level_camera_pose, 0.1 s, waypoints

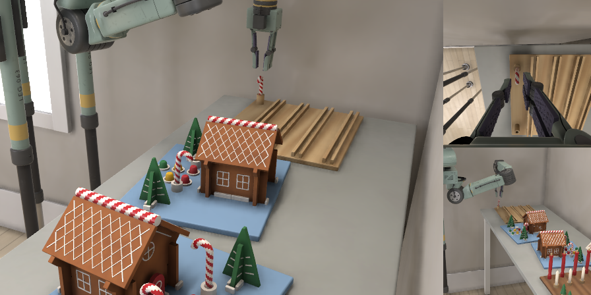R 123 338 1363, 1 100 2, 92 0 -40, 22. Base. Camera 474, 1 40 91, 100 -3 0
R531584591501600502592500460022 B500500500

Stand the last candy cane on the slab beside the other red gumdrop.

R531586591501600503592500460022
